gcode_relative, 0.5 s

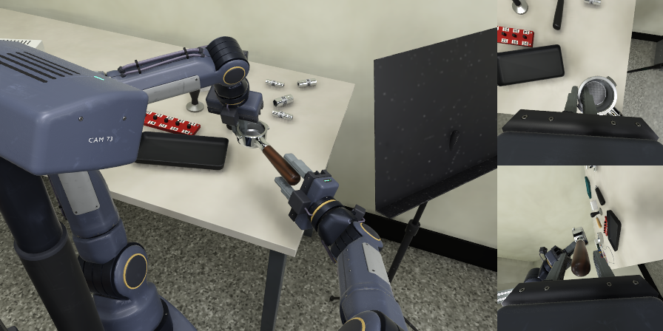R 430 127 184, 9 100 0, -28 2 -96, 50. L 425 295 189, 30 22 -93, 61 -80 1, 9. Base. Camera -17 -347 761, 45 60 -66, 83 -56 4

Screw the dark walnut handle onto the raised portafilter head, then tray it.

T1 G91 G1 X-7.7 Y-68.4 Z11.8 A-0.7 B-3.6 C-0.1 S49.9
T2 G91 G1 X0.3 Y-0.1 Z0.1 A0.0 B0.5 C0.3 S0.0
